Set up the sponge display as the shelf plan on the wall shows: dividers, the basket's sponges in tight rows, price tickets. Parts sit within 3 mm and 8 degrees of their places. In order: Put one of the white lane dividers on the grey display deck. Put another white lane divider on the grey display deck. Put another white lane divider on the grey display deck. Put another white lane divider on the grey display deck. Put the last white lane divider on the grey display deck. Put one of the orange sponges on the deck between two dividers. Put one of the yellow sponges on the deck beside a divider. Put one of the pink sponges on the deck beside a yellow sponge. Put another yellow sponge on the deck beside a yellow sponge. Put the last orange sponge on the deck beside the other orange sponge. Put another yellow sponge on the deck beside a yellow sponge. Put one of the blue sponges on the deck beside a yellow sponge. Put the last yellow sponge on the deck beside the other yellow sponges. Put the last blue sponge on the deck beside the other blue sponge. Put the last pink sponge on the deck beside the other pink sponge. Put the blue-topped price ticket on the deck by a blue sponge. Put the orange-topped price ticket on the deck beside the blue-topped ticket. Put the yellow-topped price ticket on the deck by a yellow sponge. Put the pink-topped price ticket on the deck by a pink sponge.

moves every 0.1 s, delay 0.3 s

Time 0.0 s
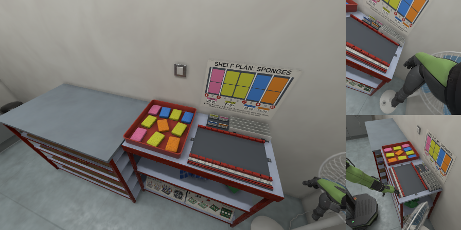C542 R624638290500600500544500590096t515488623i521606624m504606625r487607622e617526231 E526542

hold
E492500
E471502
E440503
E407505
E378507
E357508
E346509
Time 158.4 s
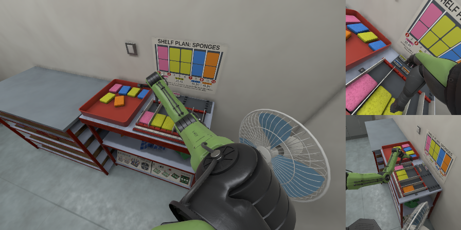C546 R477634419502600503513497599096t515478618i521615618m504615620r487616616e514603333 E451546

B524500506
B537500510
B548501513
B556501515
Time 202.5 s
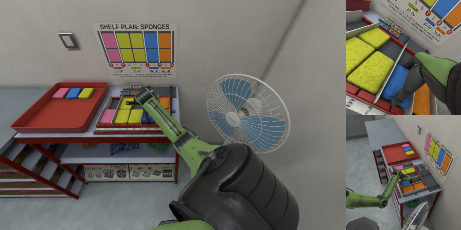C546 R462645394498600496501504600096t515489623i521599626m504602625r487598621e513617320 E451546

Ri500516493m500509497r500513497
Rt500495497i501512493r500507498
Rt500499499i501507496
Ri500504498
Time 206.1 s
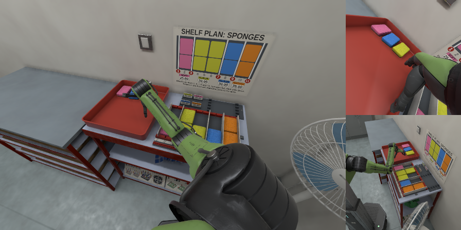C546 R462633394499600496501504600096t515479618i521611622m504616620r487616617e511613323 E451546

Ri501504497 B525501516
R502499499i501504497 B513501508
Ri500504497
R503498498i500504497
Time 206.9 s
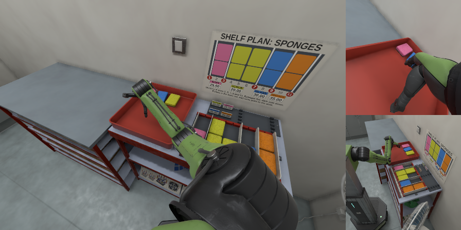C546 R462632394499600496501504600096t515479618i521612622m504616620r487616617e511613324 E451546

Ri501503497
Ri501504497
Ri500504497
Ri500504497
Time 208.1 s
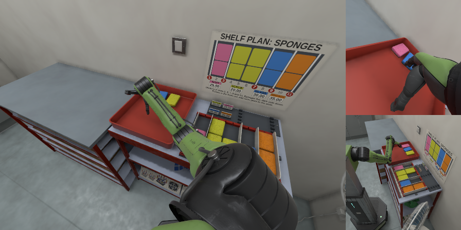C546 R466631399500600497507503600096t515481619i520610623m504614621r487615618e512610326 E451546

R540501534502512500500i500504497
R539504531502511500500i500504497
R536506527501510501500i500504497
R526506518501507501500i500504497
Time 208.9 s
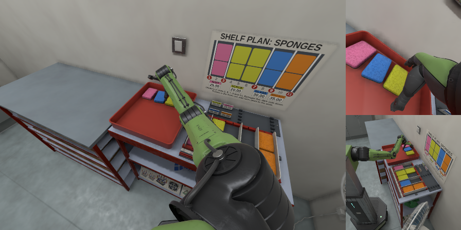C546 R494631426500600500537500593096t515481619i520610623m504614621r487615618e518596338 E451546

R501500500i500502499
hold
hold
hold
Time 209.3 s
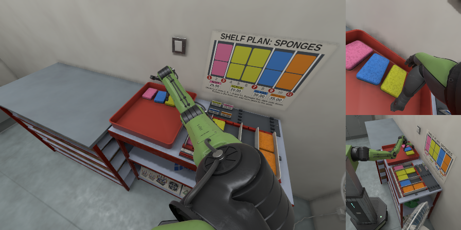C546 R496633427499600501539500592096t515481619i521612620m504614621r487615618e519596338 E451546

R496506497497501500500
R492513494494501501500
R490518492493501501500
R490519492493501501500
R494517495495501501500
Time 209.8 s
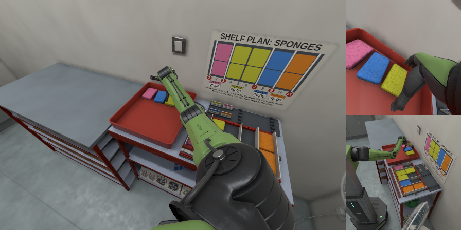C546 R495634427499600498539502592096t515481619i521613620m504614621r487615618e518596338 E451546

R498514498
R500511500
R500508499
R499504498
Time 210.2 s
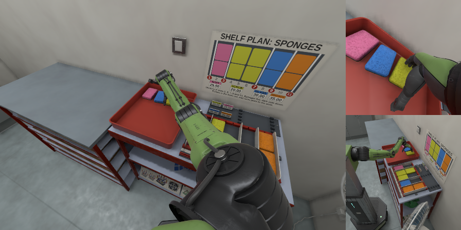C546 R492642424497599490540511591096t515481619i521613620m504614621r487615618e514595338 E451546

R498502496
R497501496
R497501496
R498498497
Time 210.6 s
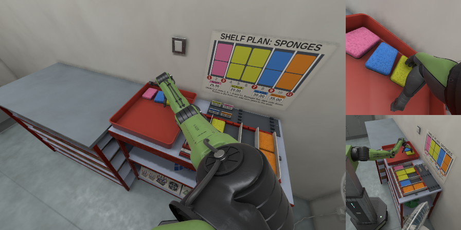C546 R492644423497599490540510591096t515481619i521614620m504614621r487615618e514596337 E451546

R500495500500500500500i500499500
R504490505502500500500m500498500
R508485511503500500500m500499500
R513483515505499499500
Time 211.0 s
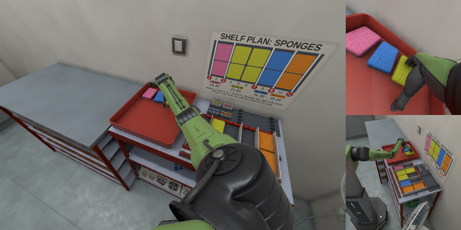C546 R491644422498599490541510591096t515481619i521614620m504615621r487615618e514597336 E451546

R515484517506498499500m500501500
R513488514505498499500
R509491510
R505495505502500500500
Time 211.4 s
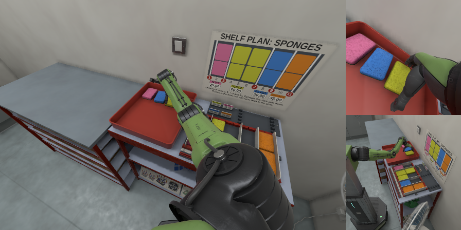C546 R496638427499600496540505592096t515481619i521613620m504613621r487615618e516595338 E451546

R502497502
R501499500
hold
hold
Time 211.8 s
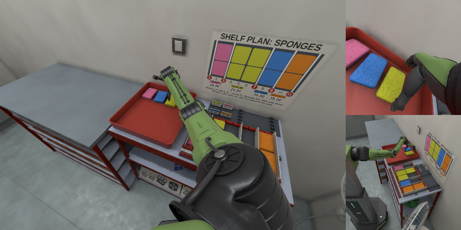C546 R499635431499600500539501592096t515481619i521613620m504614621r487615618e518593339 E451546

R500500500
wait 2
R496504502500498500500
R492509503501496501500
R491516503
R494522502501498502500
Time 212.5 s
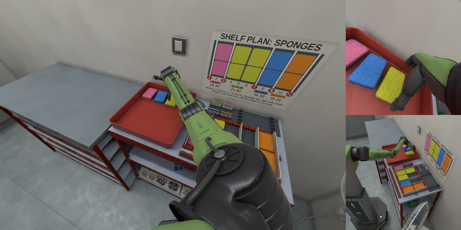C546 R499635431499600500539500592096t515481619i521613620m504614621r487615618e518593339 E451546

R497524501
R499521500
R500516500500500501500
R500511500
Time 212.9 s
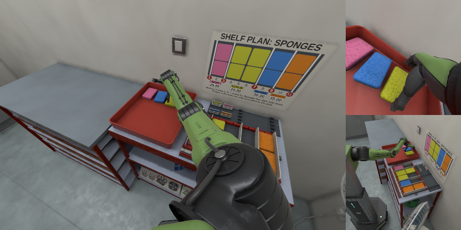C546 R496641432497600501535500594096t515481619i521613620m504614621r487615618e516593339 E451546

R500505500
R500501500501500500500
hold
Rt500506504i500494504m500495503r500494503
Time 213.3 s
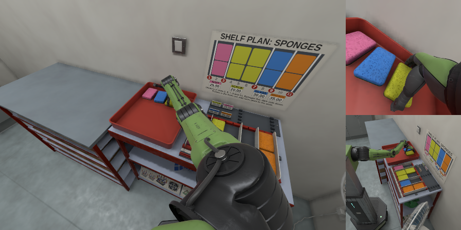C546 R496648432496600501534501594096t515481619i521613620m504614621r487615618e515594339 E451546

Rt500509505i500491505
Rt500505503i500495503m500495503r500494503
Rt500505502i500495502m500494502r500495502
Rt500505501i500498500m500498500r500494501
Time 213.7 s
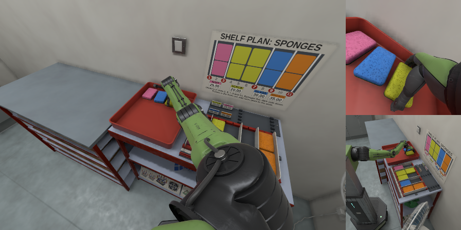C546 R496649432496600502534500594096t515481619i521613620m504614621r487614618e515594338 E451546

Rt500507502i500497501
R500499499r500496500
R500495499m500499500
R500487500499500499500
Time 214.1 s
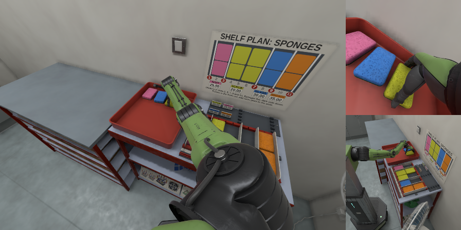C546 R496648432496600502534500594096t515487623i521606624m504607624r487605621e515594338 E451546

R500477501499500499500t500505502i500496502m500497502r500496501
R499467501500500498500
R499462499500500498500i500497501m500498501
R500463499m500498500r500497500
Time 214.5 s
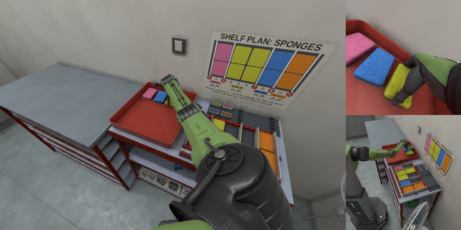C546 R496645432497600501534500594096t515490624i521605624m504607624r487604621e515594338 E451546

R500470500499500499500r500497500
R500481500r500497500
Rm500499500
Rt499502501
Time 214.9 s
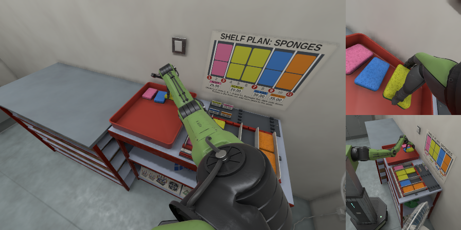C546 R496630432499600501534499594096t516491624i521603625m504604626r487601622e517592340 E451546

hold
Rr500498500
hold
B496500499
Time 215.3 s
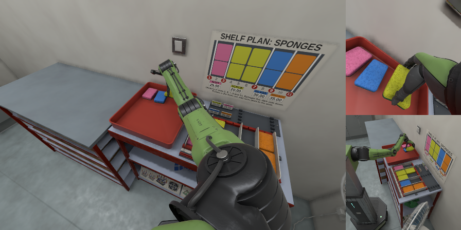C546 R496627432499600500534500594096t515491624i521603625m504604625r487600621e516590341 E451546

B487500498
B476500496
B465500494
B456500492
B447500490
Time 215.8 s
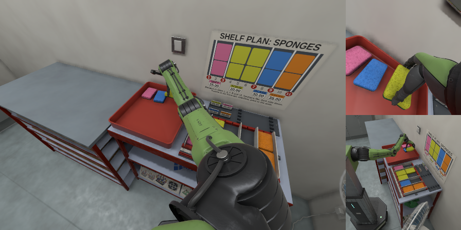C546 R496627432499600500534500594096t515491624i521603625m504604625r487599621e517590340 E451546

B440501488
B435501487
B432501488
B430501488
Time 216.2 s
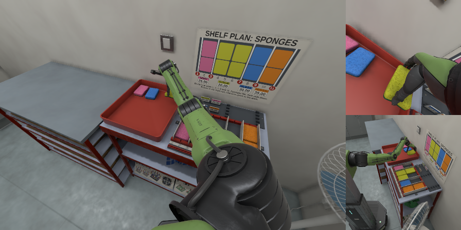C546 R496627432499600500534500594096t515491624i521603625m504604625r487599621e517590340 E451546

B431501487
B433501487
B437501488
B442501489
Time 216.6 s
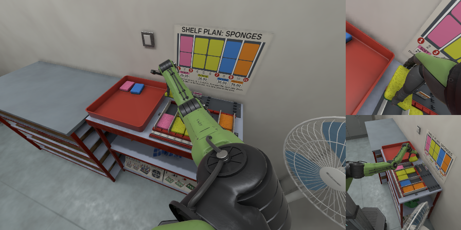C546 R496627432499600500534500594096t515491624i521603625m504604625r487599621e516590341 E451546

B450500492
B458500493
B468500494
B479500495
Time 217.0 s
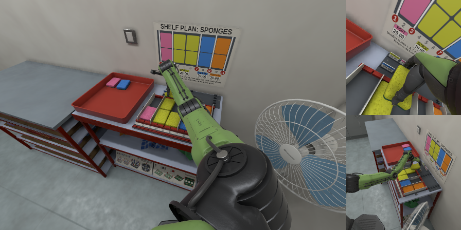C546 R496627432499600500534500594096t515491624i521603625m504604625r487599621e516590341 E451546

B491500498
hold
hold
B500500500
